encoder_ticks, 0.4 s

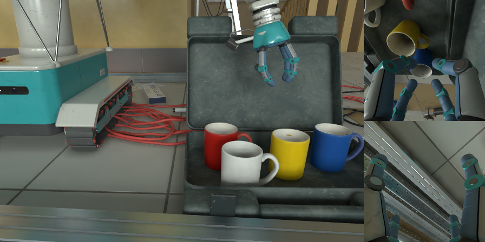R joints 84 16 -75 76 60 -80 -12, 482 19 303, 0 0 -100, 0 100 0, 126, tips 0 -73 123, 72 0 123, 0 72 123, -72 0 123. L joints -13 55 6 85 44 -45 38, 250 676 212, 13 26 -95, -75 -60 -27, 36, tips 0 25 123, 24 0 123, 0 -25 123, -24 0 123. Torso joints 28. Camera 892 483 339, -94 -5 -35, -5 100 -1
3007,2230,1193,2908,2728,1133,1915,126,0,-73,123,72,0,123,0,72,123,-72,0,123,1902,2679,2114,3017,2552,1539,2481,36,0,25,123,24,0,123,0,-25,123,-24,0,123,28

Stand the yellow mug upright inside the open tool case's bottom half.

done
